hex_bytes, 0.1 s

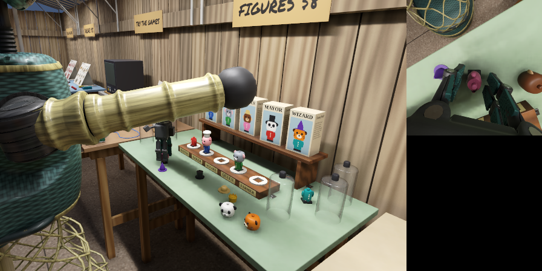R -167 466 1110, 0 100 0, 15 0 99, 50. Base. Camera 505, 1 32 95, 100 -2 0

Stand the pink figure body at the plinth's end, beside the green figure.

7FD80280E8008008008CA800800800
